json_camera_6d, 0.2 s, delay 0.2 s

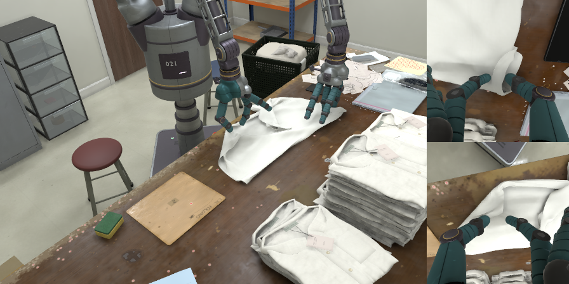R 100 -83 1758, 13 80 59, 80 -43 41, 42, tips 0 -36 232, 37 165 206, 0 34 235, -37 164 206. L 562 -171 1902, 8 82 57, 63 -48 60, 38, tips 0 34 232, 37 -164 206, 0 -32 234, -37 -164 207. Camera 1851, -10 -80 -60
{"right": {"position": [0.100, -0.083, 1.758], "rotation": [-0.587, -0.417, 0.694, 0.800, -0.434, 0.415], "gripper": 0.042, "thumb": [0.000, -0.036, 0.232], "index": [0.037, 0.165, 0.206], "middle": [0.000, 0.034, 0.235], "ring": [-0.037, 0.164, 0.206]}, "left": {"position": [0.562, -0.171, 1.902], "rotation": [-0.770, -0.316, 0.554, 0.633, -0.485, 0.604], "gripper": 0.038, "thumb": [0.000, 0.034, 0.232], "index": [0.037, -0.164, 0.206], "middle": [0.000, -0.032, 0.234], "ring": [-0.037, -0.164, 0.207]}}

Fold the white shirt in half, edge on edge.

{"right": {"position": [0.100, -0.083, 1.758], "rotation": [-0.587, -0.417, 0.694, 0.800, -0.434, 0.415], "gripper": 0.042, "thumb": [0.000, -0.036, 0.232], "index": [0.037, 0.165, 0.207], "middle": [0.000, 0.034, 0.235], "ring": [-0.037, 0.164, 0.206]}, "left": {"position": [0.562, -0.171, 1.902], "rotation": [-0.771, -0.315, 0.554, 0.633, -0.485, 0.604], "gripper": 0.023, "thumb": [0.000, 0.026, 0.232], "index": [0.037, -0.165, 0.207], "middle": [0.000, -0.024, 0.234], "ring": [-0.037, -0.165, 0.207]}}
